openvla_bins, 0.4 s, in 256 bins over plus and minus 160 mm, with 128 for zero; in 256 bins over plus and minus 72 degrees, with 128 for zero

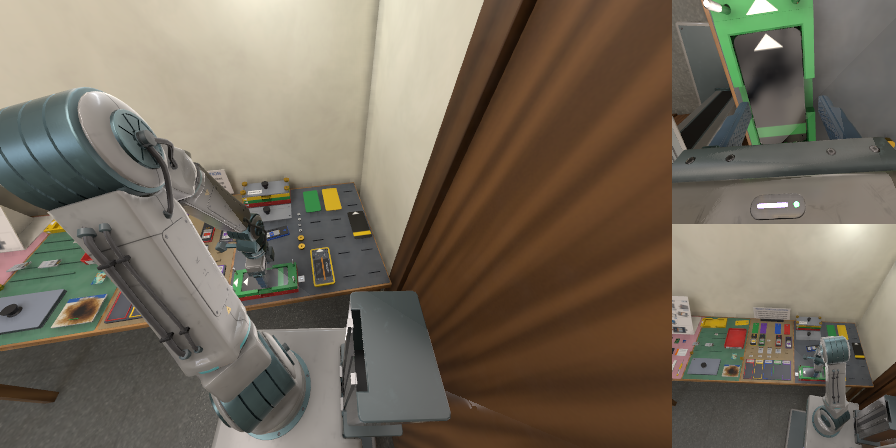R -230 156 725, -1 67 74, -13 -73 67, 77. Base. Head -91 47. Camera 704, 0 -68 -74

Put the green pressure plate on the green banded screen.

151 61 173 128 152 157 172 128 128 128 128 128
